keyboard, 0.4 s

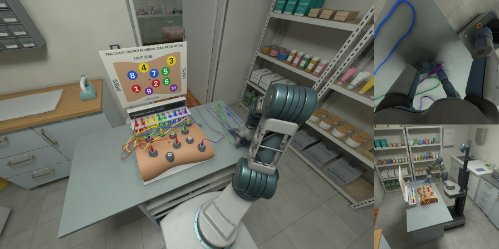R 334 669 497, 0 100 1, -91 0 -42, 6, tips 0 -12 158, 113 0 147, 0 13 158, -114 0 146. Base. Camera 1567, 0 71 70, 100 0 0

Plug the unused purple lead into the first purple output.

> a3 r23 s15 i1 e1 j1 x6
